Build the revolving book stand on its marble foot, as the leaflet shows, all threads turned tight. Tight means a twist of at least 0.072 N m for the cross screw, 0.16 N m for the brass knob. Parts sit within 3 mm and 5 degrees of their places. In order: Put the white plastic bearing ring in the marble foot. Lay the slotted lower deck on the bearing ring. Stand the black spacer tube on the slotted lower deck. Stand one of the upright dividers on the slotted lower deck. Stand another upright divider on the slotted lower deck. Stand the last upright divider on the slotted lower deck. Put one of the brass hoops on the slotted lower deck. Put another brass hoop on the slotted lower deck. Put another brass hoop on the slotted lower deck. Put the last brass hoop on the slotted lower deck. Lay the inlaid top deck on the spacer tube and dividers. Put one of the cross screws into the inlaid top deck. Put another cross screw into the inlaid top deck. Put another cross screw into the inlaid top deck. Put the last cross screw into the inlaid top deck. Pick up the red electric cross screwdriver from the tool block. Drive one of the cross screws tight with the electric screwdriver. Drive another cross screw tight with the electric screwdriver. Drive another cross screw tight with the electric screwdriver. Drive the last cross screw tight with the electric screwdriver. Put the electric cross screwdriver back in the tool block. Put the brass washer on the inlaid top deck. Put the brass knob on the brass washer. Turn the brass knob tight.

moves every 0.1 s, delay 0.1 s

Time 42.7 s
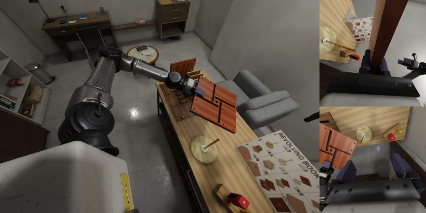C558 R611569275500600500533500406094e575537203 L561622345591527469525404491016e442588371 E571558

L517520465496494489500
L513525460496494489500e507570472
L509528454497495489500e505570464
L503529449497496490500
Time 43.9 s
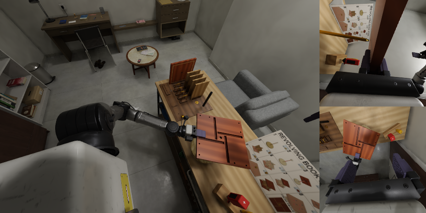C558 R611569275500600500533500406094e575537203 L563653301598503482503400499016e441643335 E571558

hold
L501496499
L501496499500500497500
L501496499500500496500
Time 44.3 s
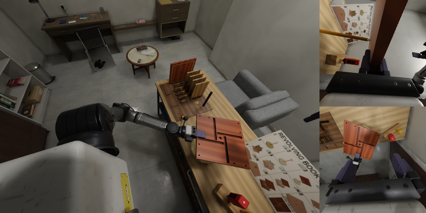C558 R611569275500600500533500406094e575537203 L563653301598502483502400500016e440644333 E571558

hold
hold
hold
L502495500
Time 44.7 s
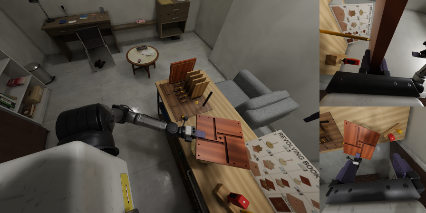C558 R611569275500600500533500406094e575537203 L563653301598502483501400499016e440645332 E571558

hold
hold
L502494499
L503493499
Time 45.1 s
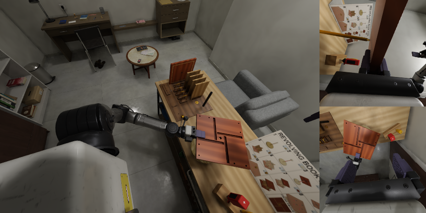C558 R611569275500600500533500406094e575537203 L563653301598501483501400500016e440644332 E571558

L503494499
hold
hold
hold
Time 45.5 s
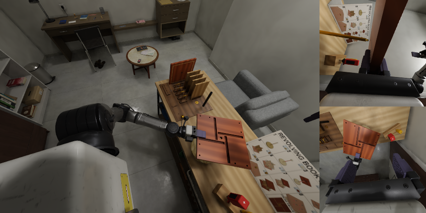C558 R611569275500600500533500406094e575537203 L564652301598501483501400500016e440644333 E571558

hold
L502499499
L502501499
L501502499499500498500
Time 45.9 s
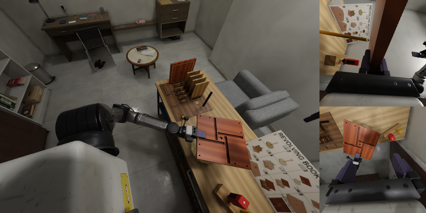C558 R611569275500600500533500406094e575537203 L564653301598501482501400499016e440645331 E571558

L500502499499500499500
L501502499
L502502499500500498500
L502502499
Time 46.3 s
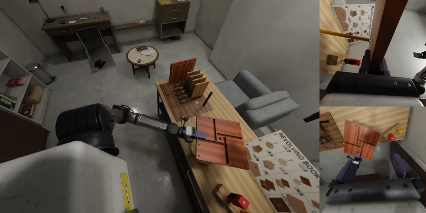C558 R611569275500600500533500406094e575537203 L564656301598503483503400500016e440646330 E571558

L501502499
L500503499
L501502499
L501501499
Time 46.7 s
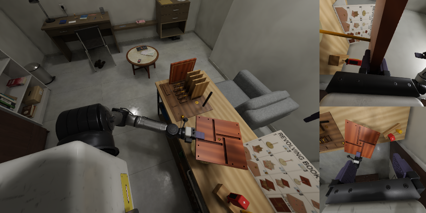C558 R611569275500600500533500406094e575537203 L564658301598503483503400499016e439648326 E571558

L501499499
hold
hold
L502508499
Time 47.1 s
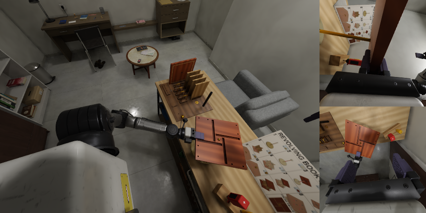C558 R611569275500600500533500406094e575537203 L564659301598503483503400500016e439649325 E571558

L502522499
L501535498e498522443
L501539499e505516449
L501541500e510515448
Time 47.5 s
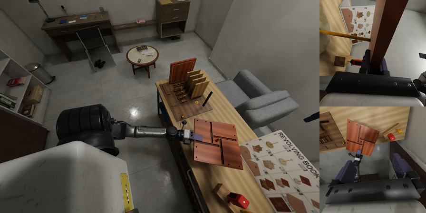C558 R611569275500600500533500406094e575537203 L564673301598502482502400500015e439657305 E571558

L501542499e514512449
L501542499e518509457
L501540499e520505467
L501541499e523503475
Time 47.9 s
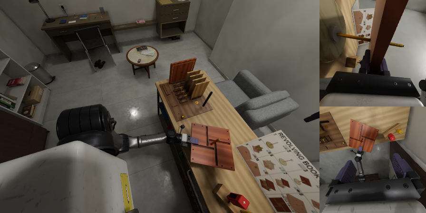C558 R611569275500600500533500406094e575537203 L564692301598502482502400499016e446661288 E571558

L501538499e524502482
L501532499e522501489
L501525499e519499494
L501518500e515499497
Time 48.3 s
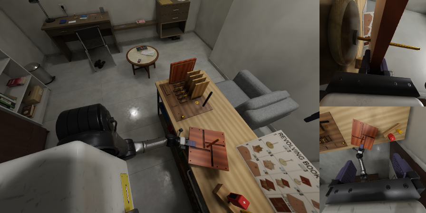C558 R611569275500600500533500406094e575537203 L564706301599502483502400499016e455661283 E571558

L501514500e513498499
L501512500e513498500
L501510499e512498500
L501506499e507499500
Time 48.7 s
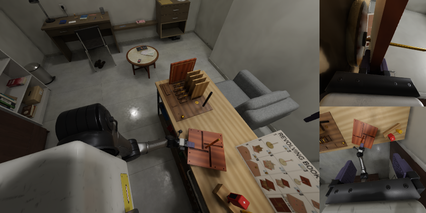C558 R611569275500600500533500406094e575537203 L564713301599502483502400499016e460661283 E571558

Le503499500
L501499500
hold
hold
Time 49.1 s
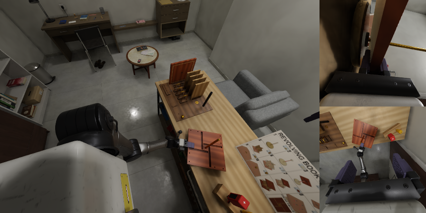C558 R611569275500600500533500406094e575537203 L564714301599502483502400500016e461661283 E571558

hold
hold
L501499499500500501510
hold
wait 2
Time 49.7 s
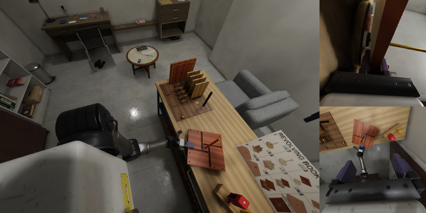C558 R611569275500600500533500406094e575537203 L564714301599505484505400499016e460661283 E571558

hold
hold
hold
hold
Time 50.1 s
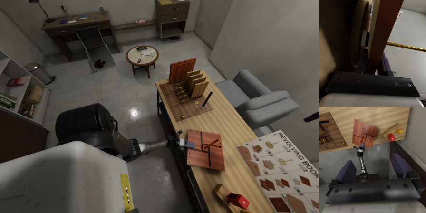C558 R611569275500600500533500406094e575537203 L564714301599503483503400500026e460661283 E571558

L487499503
L474499506
L462501508
L459498510
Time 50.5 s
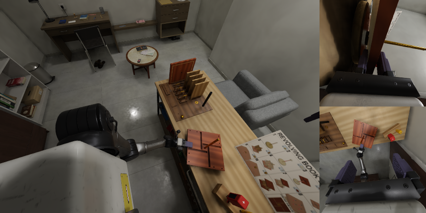C558 R610572272500600500533500405094e574540200 L557716299598503483503400500026e451664280 E571558

L459487516
L461475523
L473461527
L487452528
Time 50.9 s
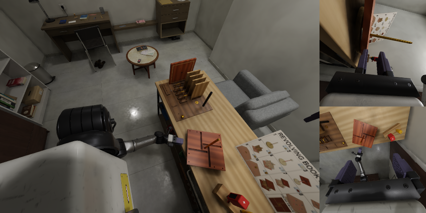C558 R611569275500600500533500406094e575537203 L540706310598504483504400500026e433659286 E571558

L497447526e471489529
L501448523e476488532
L502453519e482489530
L502461515
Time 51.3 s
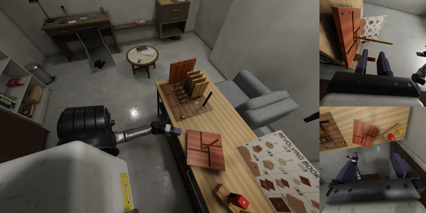C558 R611569275500600500533500406094e575537203 L538684321598504483504400500026e422654299 E571558

L500472511
L499481508
L499490504
hold
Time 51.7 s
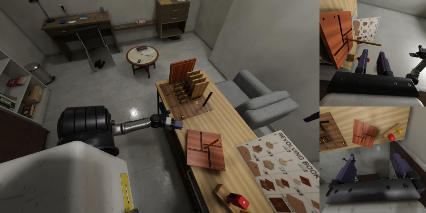C558 R611569275500600500533500406094e575537203 L538673325598503483503400500026e418651305 E571558

hold
hold
hold
hold
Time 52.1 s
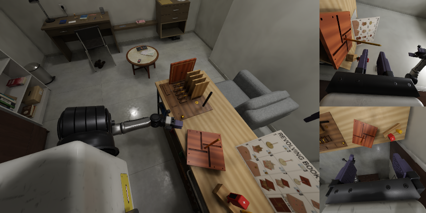C558 R611569275500600500533500406094e575537203 L538672325598503483503400500026e418651305 E571558

L499502501
L499503501
L499502501
hold
hold
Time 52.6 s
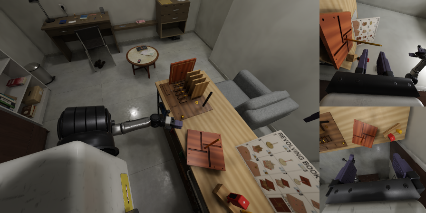C558 R611569275500600500533500406094e575537203 L538673325598503483503400500026e419651304 E571558

hold
B504500500
B515500500
B529500500
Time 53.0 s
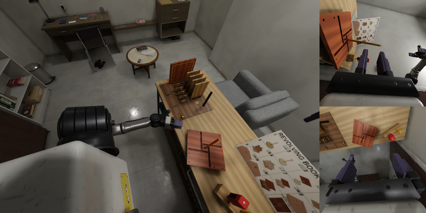C558 R612573272500600500533500405094e576540201 L539676323598503482503400500026e420654303 E571558

B543500500
B552499500
B557499500
B558500499
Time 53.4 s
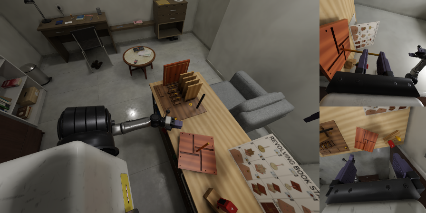C558 R613571275500600500534500406094e578539203 L540675325599503484503400500026e421653303 E571558

B554500499
B545499500
L499501499 B533499500
B518500500
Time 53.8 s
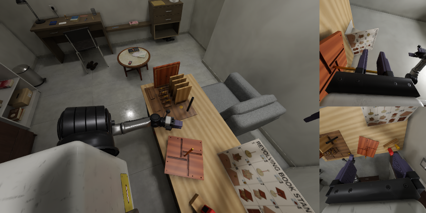C558 R613572270500600500532500405094e575540198 L541676321598503481503400500026e421655302 E571558

hold
hold
hold
hold
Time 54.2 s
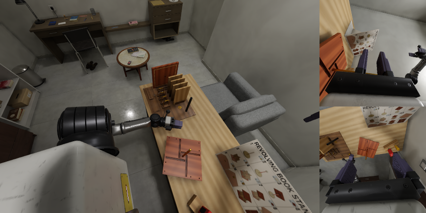C557 R608575274500600500533500406094e572543202 L536679325598503483503400500026e417657304 E571558

hold
hold
hold
Le501502495
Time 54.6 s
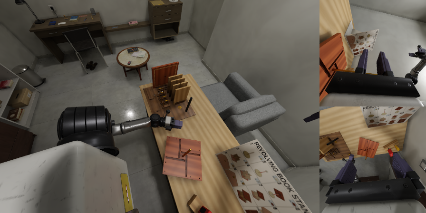C557 R609575274500600500533500405094e572542202 L536679325598503483503400500026e417657304 E571558

Le505506484
Le509509475
Le512510471
Le514510470
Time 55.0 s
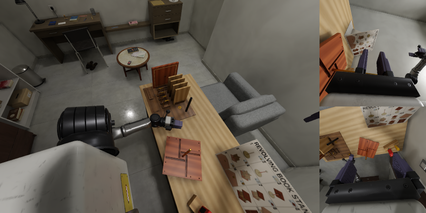C557 R609575274500600500533500405094e572542202 L536679325598503482503400500026e420660295 E571558

Le517509469
Le517508472
hold
hold
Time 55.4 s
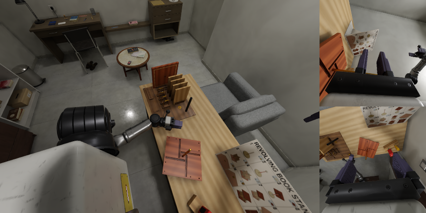C557 R609575274500600500533500405094e572543202 L536679325598503483503400500026e426664284 E571558

hold
L501488503501500505512
L502476507502500511500e484492528
L504469515503500516500e488491539
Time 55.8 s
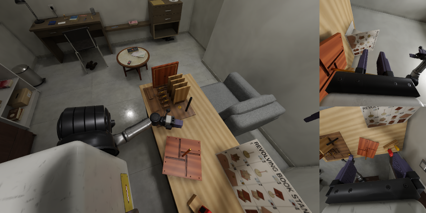C558 R609575274500600500533500405094e572542202 L536674326598511483511401498031e423662290 E571558

L507466520504501520500e499491545
L511465527504501523500e513492552
L515466535505500526500
L518471542505499527500
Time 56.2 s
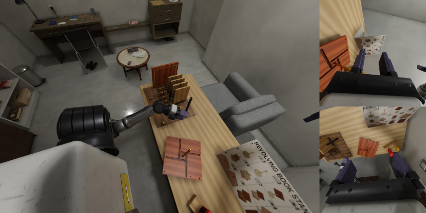C557 R609575274500600500533500405094e572543202 L541659337588544483543410491038e428658313 E571558

L520476546505499527500
L520485548505500527500
L520493548505500528500
L520502545505500528500
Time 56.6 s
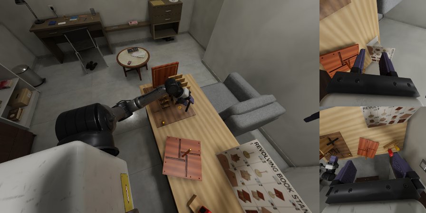C557 R609575274500600500533500405094e572542202 L550652358563577489576436486038e448645340 E571558

L519511542506500528500
L517520538505500527500
L516527534505500527500
L514531527505500524500
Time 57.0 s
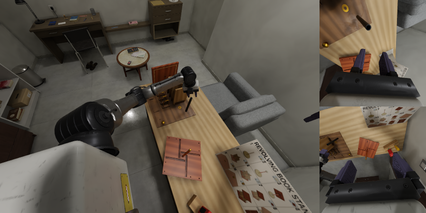C558 R609570272500600500533500406094e573537200 L557655373526597495595474483038e470627348 E571558

L510531520504501520500
L505528512503501515500
L503522505502500510500
L502514501501500506500
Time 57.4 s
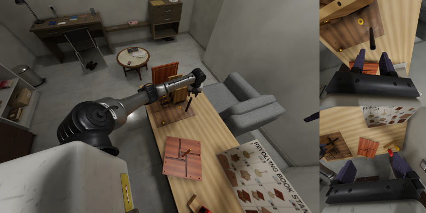C558 R609570272500600500533500406094e572537200 L559666380502600499598498482038e484622346 E571558

hold
L500501499
hold
L500501499
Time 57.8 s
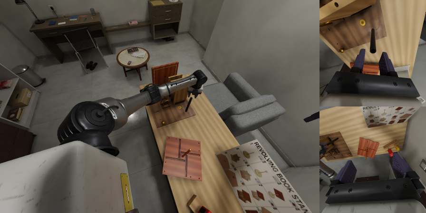C558 R609570272500600500533500406094e573537200 L559668380500600500598500482038e485622346 E571558

hold
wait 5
L499500499
hold
hold
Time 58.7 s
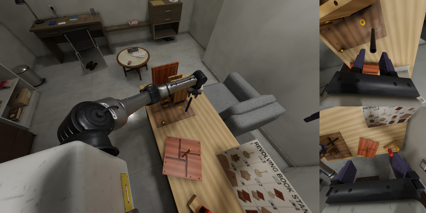C557 R609575274500600500533500405094e572542202 L560673382500600500598500481038e485628348 E571558

hold
L501508500
L501517500
L500521499
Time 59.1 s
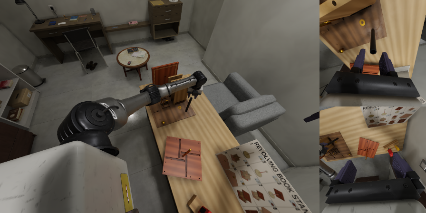C557 R609575274500600500533500405094e572542202 L560677382500600500598500481038e486629347 E571558

L500520500501501500500
L500517501
L500513500
L500507499
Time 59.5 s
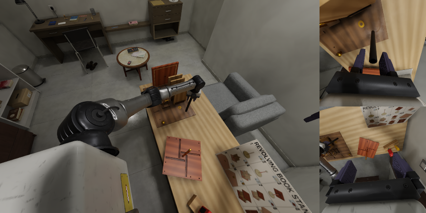C557 R609575274500600500533500405094e572542202 L560684382500600500598500481038e487630346 E571558

hold
hold
L500500501500500500462
hold
hold
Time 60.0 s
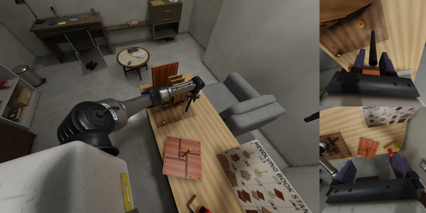C557 R609575274500600500533500405094e572542202 L560685382500600500598500480038e487630345 E571558

hold
hold
hold
hold
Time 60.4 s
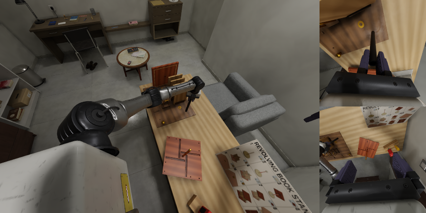C557 R609575274500600500533500405094e572542202 L560685382500600501598500480018e487630345 E571558

hold
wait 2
L500487500
L500472500
L500461501
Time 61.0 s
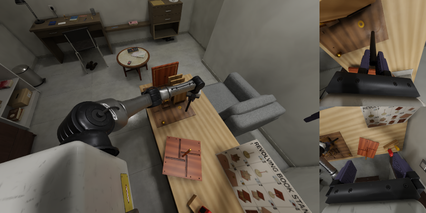C557 R609575274500600500533500405094e572542202 L560681382500600501598500481018e486629347 E571558

L500457499500501500500
L498452493500507500500
L496449485499514500500
L494449476499517500500e489488513
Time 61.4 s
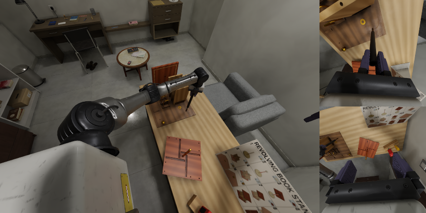C557 R609575274500600500533500405094e572542202 L559661380500600501596500473018e483626351 E571558

L492451467500518500500e485480520
L491453460500516500500e484471524
L490456456499514501500e487466524
L491459453498512501500e492463521
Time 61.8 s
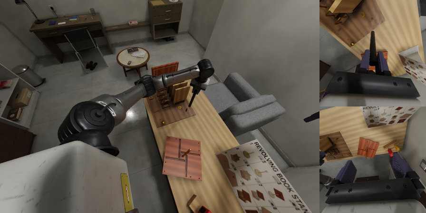C557 R609575274500600500533500406094e572542202 L556640365501600502587500451018e477614361 E571558

L490462452498510501500e497462518
L490463451499509500500e502462514
L490464450499508500500e505463511
L491465449499507500500e512461507
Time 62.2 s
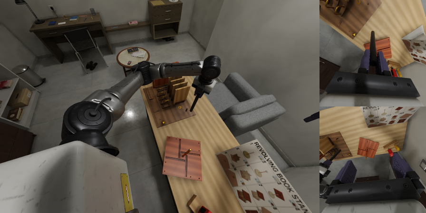C557 R609575274500600500533500405094e572542202 L552623344501600501579500438018e477598367 E571558

L491466448499507500500e514461505
L490468446499507500500e520460500
L490472444499506501500e523462497
L489477442499506501500e528469492
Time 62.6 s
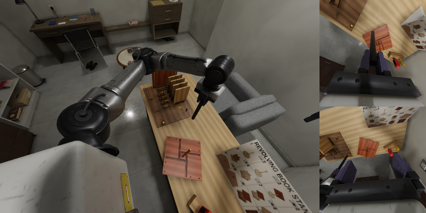C557 R609575274500600500533500405094e572542202 L547609321501600501572500430018e485581367 E571558

L489484441499506500500e531476488
L489495440499506500500e536486482
L490505442499505500500e537498480
L492516453499503500500e531508481
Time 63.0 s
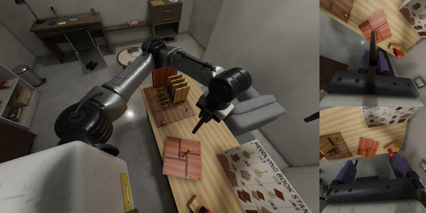C557 R609575274500600500533500406094e572542202 L543604296501600501565500424018e500575361 E571558

L494523466499502501500e523512484
L496523480
L499519491
L500511497
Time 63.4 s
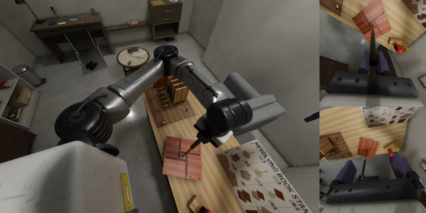C557 R609575274500600500533500405094e572542202 L540613283500600500564500423018e506580356 E571558

hold
hold
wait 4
L499501500
L499503500
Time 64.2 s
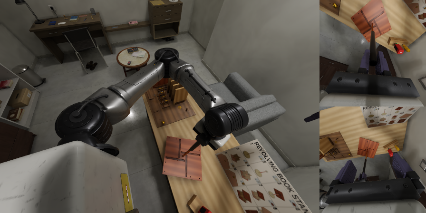C557 R609575274500600500533500405094e572542202 L540615283500600500564500423018e506581356 E571558

L499505500
L499506500
L498506500
L498506500
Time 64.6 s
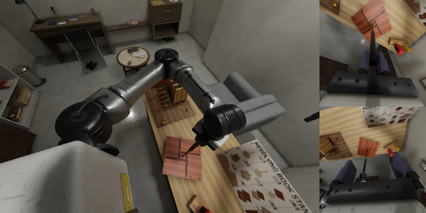C557 R609575274500600500533500405094e572542202 L540617283500600500564500423018e505582356 E571558

L499505500
L500505500
L500506500
L500505500
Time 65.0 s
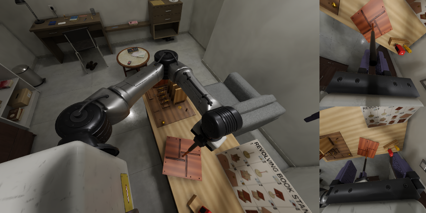C557 R609575274500600500533500405094e572542202 L540619283500600500564500423018e505584356 E571558

hold
hold
L500513500
L500528500
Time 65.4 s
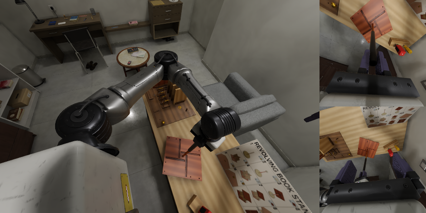C557 R609575274500600500533500405094e572542202 L540621283500600500564500423018e505585356 E571558

L500539500
L501544500
L500547500
L500548500e494522497
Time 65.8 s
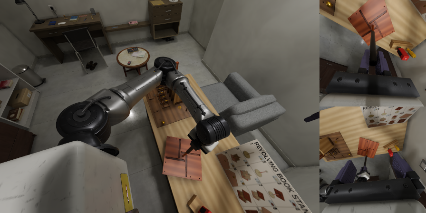C557 R609575274500600500533500405094e572542202 L540639283500600500564500423018e502596356 E571558

L500547500
L501546500
L500543500
L500538500
